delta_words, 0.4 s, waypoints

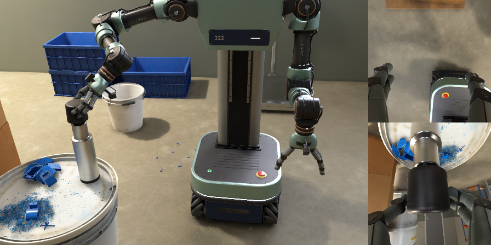R -410 598 1194, -71 63 -32, 41 -1 -91, 64, tips 0 -44 145, 12 39 146, -12 37 146. L 368 808 1078, 0 100 0, -98 0 18, 126, tips 0 75 145, 12 -74 147, -12 -74 147. Camera 1317, -2 49 87, 100 4 0

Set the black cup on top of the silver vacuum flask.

R down 10 away 2 tipaway 0 close 14t500528494i500477496m500478496 L right 1
